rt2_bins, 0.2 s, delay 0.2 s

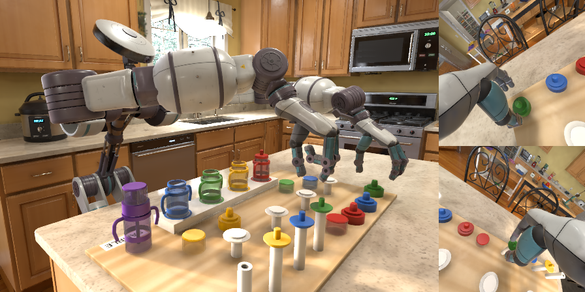R 946 -50 178, -1 0 -100, 100 0 -1, 16, tips 21 33 153, 23 83 155, 9 54 93. L 984 354 95, 0 0 -100, -100 0 0, 80, tips 21 -8 154, 34 -108 155, 9 -108 155. Base. Camera 1218 -667 373, -65 73 -21, 74 67 0

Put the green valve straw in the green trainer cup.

0 136 122 127 128 128 128 222 128 128 128 128 128 128 128 128 128 128 128 128 128 128 128 83 128 128 128 128 128 128 128 128 128 128 128 128
